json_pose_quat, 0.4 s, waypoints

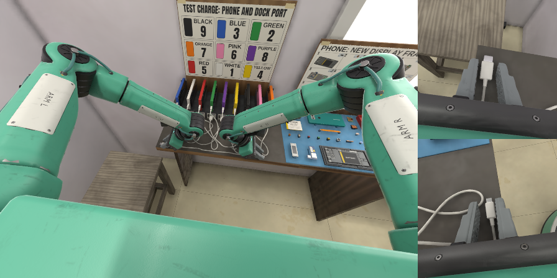R 523 -156 16, 0 -70 -71, -100 1 0, 22. L 524 263 16, 1 71 -71, 100 -1 0, 25. Base. Camera 128 10 629, 58 8 -81, 14 -99 0
{"right": {"position": [0.523, -0.156, 0.016], "rotation": [0.267, 0.651, -0.658, 0.268], "gripper": 0.022}, "left": {"position": [0.524, 0.263, 0.016], "rotation": [0.268, -0.658, -0.650, -0.271], "gripper": 0.025}, "base": [0.000, 0.000, 0.000]}

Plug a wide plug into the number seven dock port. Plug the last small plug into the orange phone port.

{"right": {"position": [0.523, -0.156, 0.015], "rotation": [0.268, 0.651, -0.658, 0.267], "gripper": 0.000}, "left": {"position": [0.524, 0.263, 0.015], "rotation": [0.270, -0.655, -0.652, -0.270], "gripper": 0.000}}
